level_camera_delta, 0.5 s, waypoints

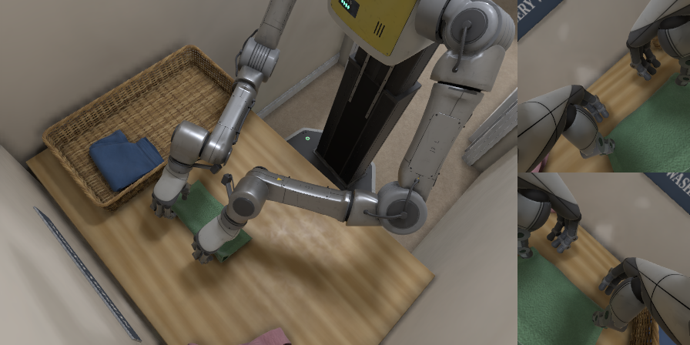R -169 1020 419, 3 100 5, -61 6 -79, 41, tips 14 22 134, 25 79 135, 7 79 135, -12 80 131. L -64 1021 310, 5 100 4, 81 -7 59, 41, tips 14 -22 134, 25 -80 135, 7 -80 136, -11 -79 132. Base. Camera 1089, 5 89 46, 100 -6 0

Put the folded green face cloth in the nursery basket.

R500548497500500500499t500500500i500501500m500500500 L495547501500500500499t500500500i499500501m500500500r500500500 B500500500
